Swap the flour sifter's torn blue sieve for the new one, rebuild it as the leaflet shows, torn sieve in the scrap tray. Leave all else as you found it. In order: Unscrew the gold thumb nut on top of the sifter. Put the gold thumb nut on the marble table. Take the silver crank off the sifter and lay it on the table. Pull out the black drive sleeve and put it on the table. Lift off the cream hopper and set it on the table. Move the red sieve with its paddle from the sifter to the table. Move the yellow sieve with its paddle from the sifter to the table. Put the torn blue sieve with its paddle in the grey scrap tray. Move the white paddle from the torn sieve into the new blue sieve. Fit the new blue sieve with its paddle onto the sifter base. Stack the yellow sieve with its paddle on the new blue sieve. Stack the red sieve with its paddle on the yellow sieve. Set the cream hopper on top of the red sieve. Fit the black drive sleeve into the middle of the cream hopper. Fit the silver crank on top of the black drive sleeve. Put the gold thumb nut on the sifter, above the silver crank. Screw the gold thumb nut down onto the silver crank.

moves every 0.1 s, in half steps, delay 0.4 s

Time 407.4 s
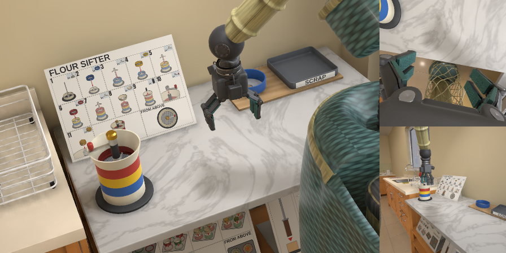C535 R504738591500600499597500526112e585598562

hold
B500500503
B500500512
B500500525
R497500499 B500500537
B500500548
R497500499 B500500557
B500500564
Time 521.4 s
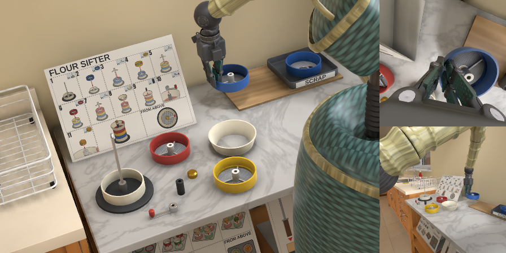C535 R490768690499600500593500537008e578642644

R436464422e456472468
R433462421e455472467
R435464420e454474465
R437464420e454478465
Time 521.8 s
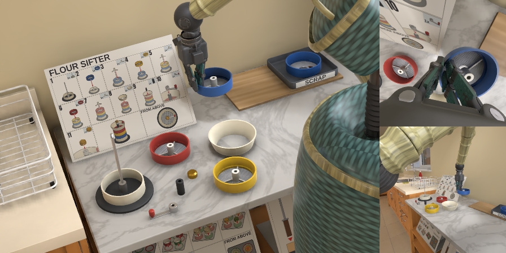C535 R476759673500600500593500537008e569634637

R438464422e454478463
R436464422e453480461
R436464422e454482463
R436464422e453482461
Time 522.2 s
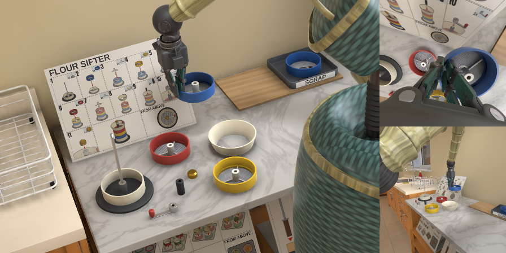C535 R462751656500600500593500537008e559628629

R435464420e453484459
R436466422e454488458
R436464422e454488456
R436464422e454490456
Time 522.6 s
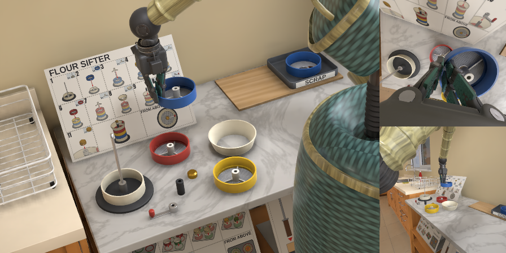C535 R448743639500600500593500537008e548623620

R438466422e454492456
R435468420e453494455
R435474419e449498454
R435482419e446504453
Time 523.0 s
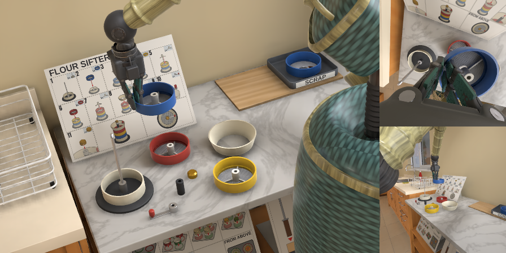C535 R434736622500600500593500537008e538620610

R435492420e445510455
R440500427e448512458
R454506446e458512468
R471510465
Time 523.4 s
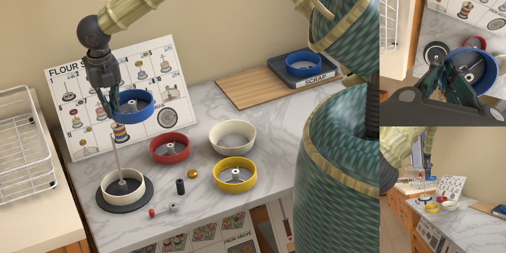C535 R419730604500600500593500537008e527620599

R489504485
R499500496
hold
hold
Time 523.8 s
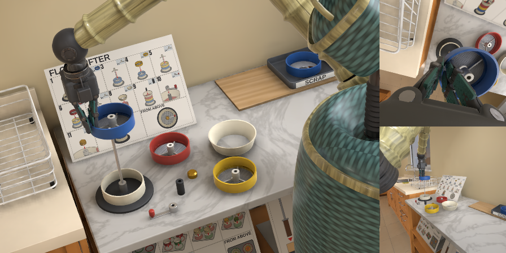C535 R409731592500600500593500537008e517623592

R497508499
R496514499
R496518499
R497516499
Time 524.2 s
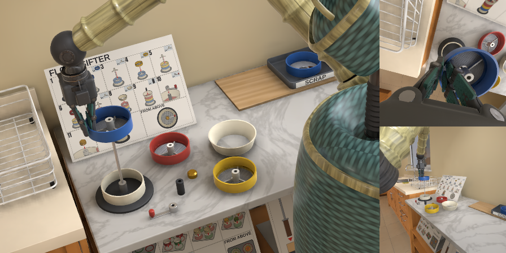C535 R409731591500600500593500537008e517623592

R500514500
R500512500
hold
hold
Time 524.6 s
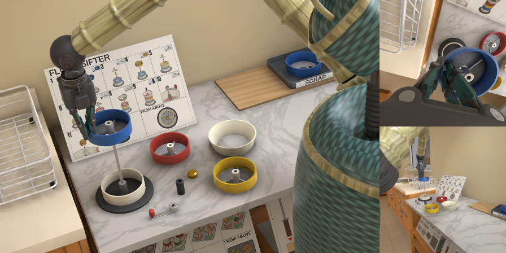C535 R408735591500600500593500537008e515624592

R502498499
hold
R500502500
R500520500
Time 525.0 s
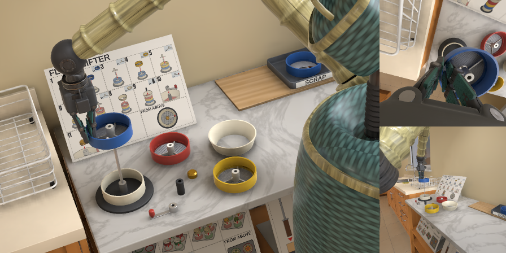C535 R408737591500600500593500537008e515625592

R502542499
R502566499e479528511
R502586499e471538514
R501596502e467542509
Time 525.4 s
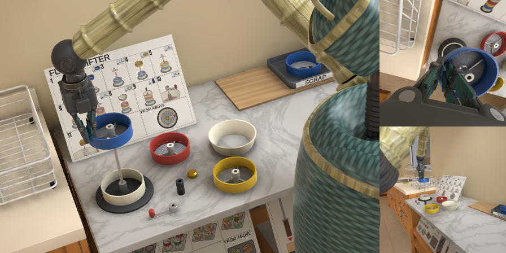C535 R408739591500600500593500537008e514626592

R501594502e466542507
R502590499e468542504
R502582499e469540502
R504566499
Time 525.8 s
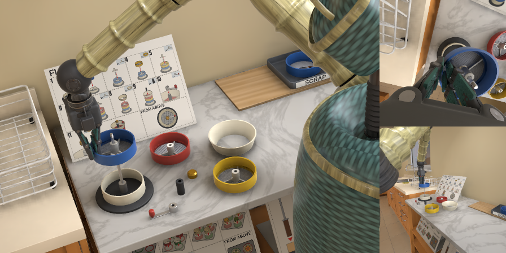C535 R408756592500600500593500537008e508633594

R502542499
R502526499
R502520499
R500512500
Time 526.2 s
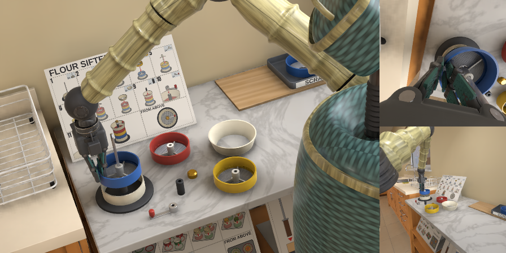C535 R408775592500600500593500537008e502642595

hold
hold
hold
R500500500500500500522
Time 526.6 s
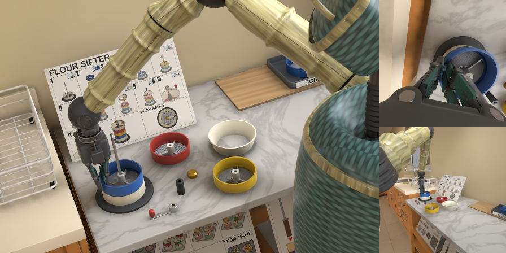C535 R408779592500600500593500537008e500644595

hold
hold
hold
R499488498
R499468498
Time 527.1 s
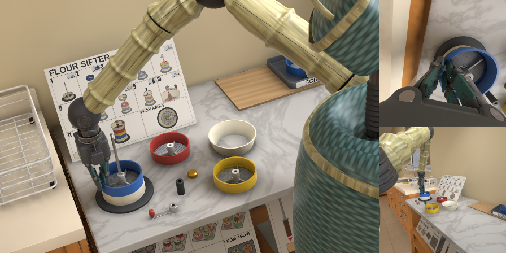C535 R408779592500600500593500537023e500644595

R502440499e524470502
R502416499e532460502
R500398500e537452496
R499390498e538450494
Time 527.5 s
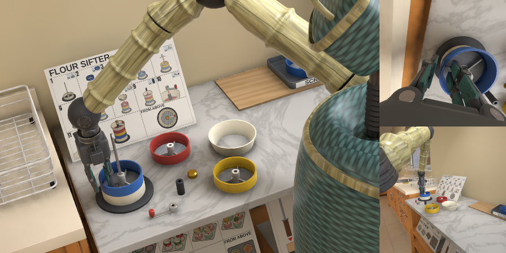C535 R408778592500600500593500537030e501642594

R499390498e538454494
R500390500e537456492
R518408503e543456496
R549438502e554452505
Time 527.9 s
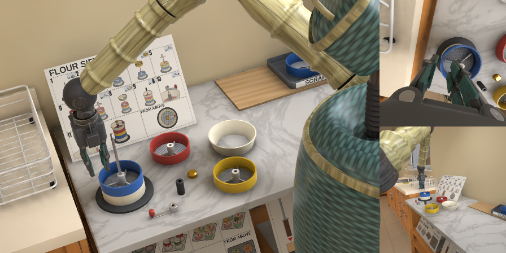C535 R408758592499600500593501537031e509632594

R581468502e567450511
R601486506e577452514
R608502506e577458516
R608514506e571464516
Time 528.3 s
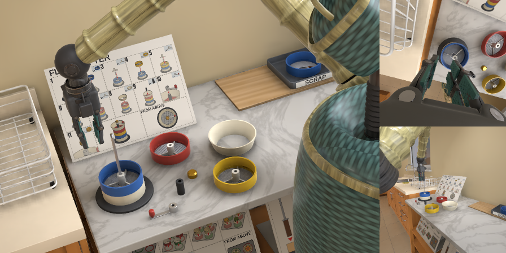C535 R411737592499600500593501537030e519622593

R601532504e558474514
R592554503e539488514
R588568504e525496513
R586570505e518498511
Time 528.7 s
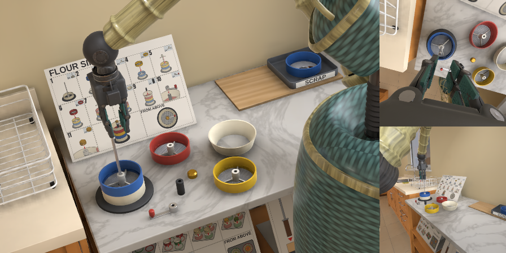C535 R433735593499600500593501537030e536612596

R585568503e514498510
R585568503e509500508
R583570504e503502503
R585570503e498504501
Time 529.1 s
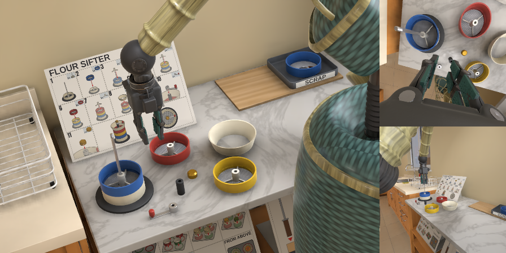C535 R453747593499600500593501537030e543610599

R583566504e491504499
R579564503e484504495
R566558501
R540546501
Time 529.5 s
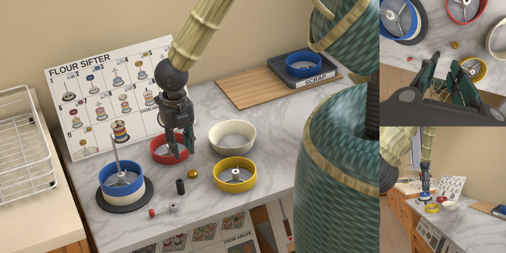C535 R472763594499600500593501537030e545610600

R517528501
R506512500
R502502499
hold
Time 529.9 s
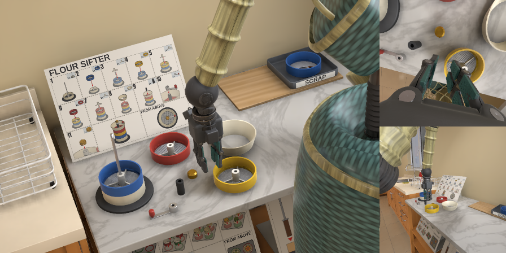C535 R488777595499600500593501537030e540611599

hold
R499512498
R499524498
R497532499
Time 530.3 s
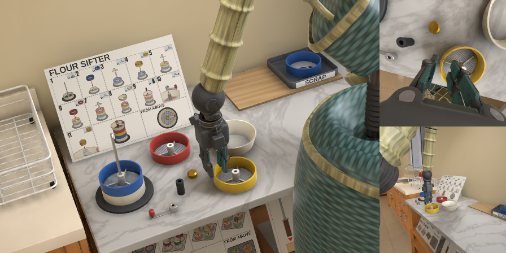C535 R489779595499600500593500537030e538612598

R500534500
R502532499
R500524500
R500514500
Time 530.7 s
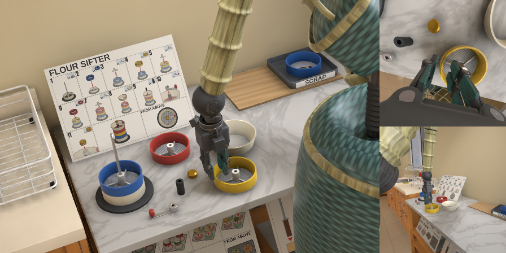C535 R489783595500600500593500537030e533614597

hold
hold
R499498498500500500470
hold
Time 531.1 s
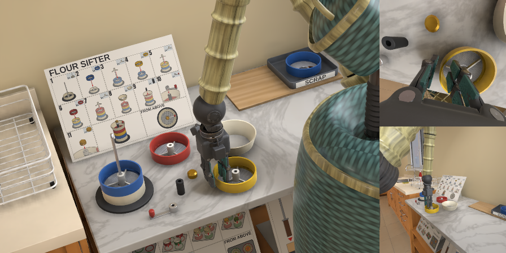C535 R489789595500600500593500537030e527618596

hold
hold
hold
hold
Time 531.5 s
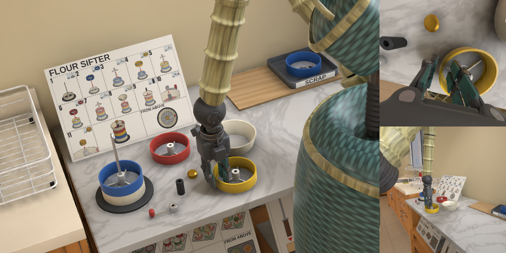C535 R489789595500600500593500537026e527618596

R500496500
R500480500e525492511
R494462500
R477444499
R457432498
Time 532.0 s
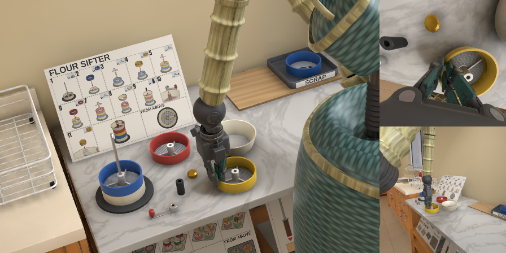C535 R489789595500600500593500537008e527618596

R437428496
R429430494e530492513
R423432496e519496513
R423434496e510498505
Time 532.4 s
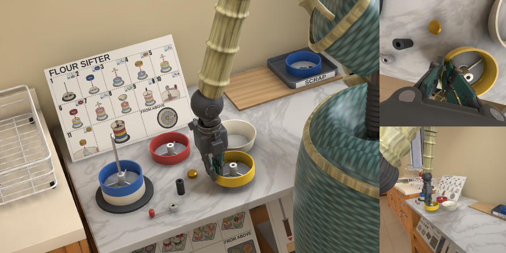C535 R485780595499600500593500537008e538613599

R425434496e504498499
R425432496500500500500e499498496
R425432496e494500494
R425434496e489502491
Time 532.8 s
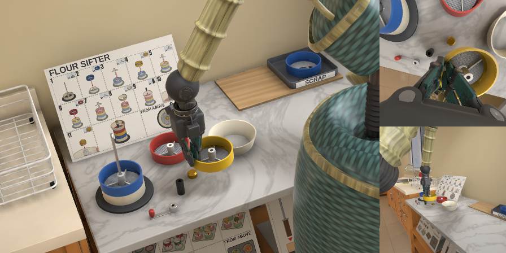C535 R470764594500600500593500537008e542611601

R425434496e484502491
R424432494e482502489
R422434494e477506487
R421440497e470510485
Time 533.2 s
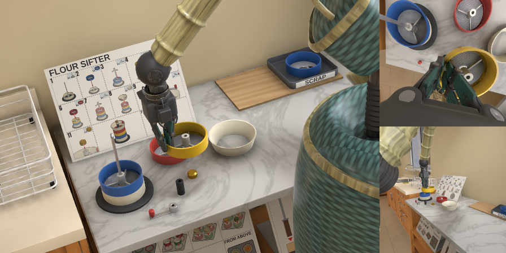C535 R453749593500600500593500537008e541611599

R414456495e453518484
R408476495e438528485
R405496494e432538485
R412504496e434542486
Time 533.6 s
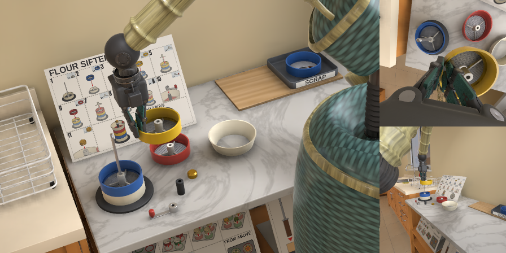C535 R436734593500600500593500537008e536612596

R435508496
R459508497
R482504497
R496500499
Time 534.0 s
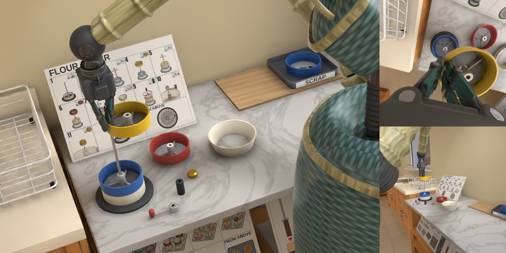C535 R416730592501600500593499537008e521620593

hold
hold
R500512500
R498522501
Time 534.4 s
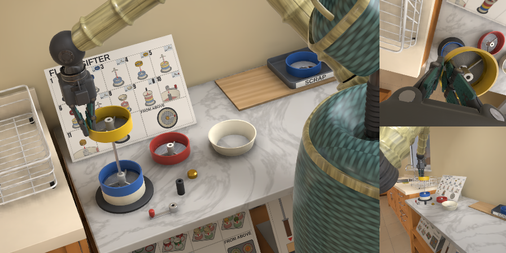C535 R408731591500600500593500537008e517623592

R498526501
R500520500
R501510497
hold
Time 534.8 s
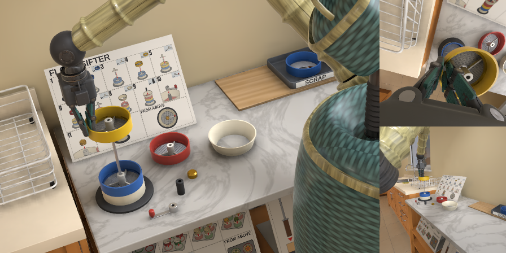C535 R408733591500600500593500537008e516624592

hold
hold
R500516500
R500534500
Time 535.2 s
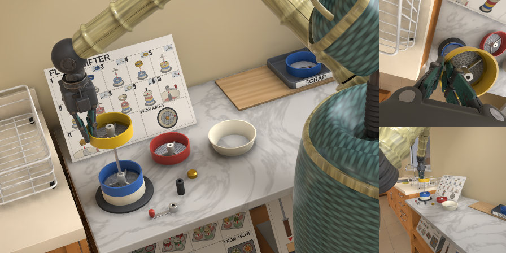C535 R408737591500600500593500537008e515625592

R500558500e482524510
R502574499e477532512
R503582501e473534509
R500580500e472534505
